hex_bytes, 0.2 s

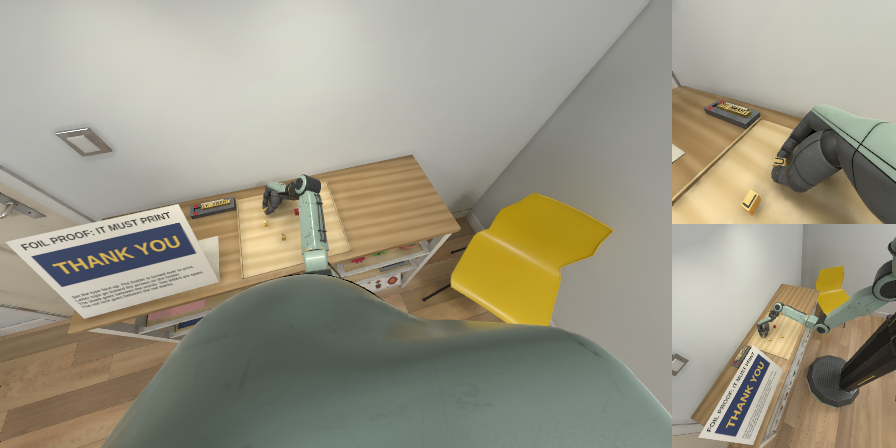R -284 765 545, -53 80 -28, -45 2 89, 3, tips 19 38 149, 22 68 151, 8 52 89, -13 48 80. Base. Camera 791, 0 85 52, 100 0 0

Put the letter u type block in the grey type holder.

8168027E1800800800FFF80E8037F68067F57EB8008007F28008007F2800800800
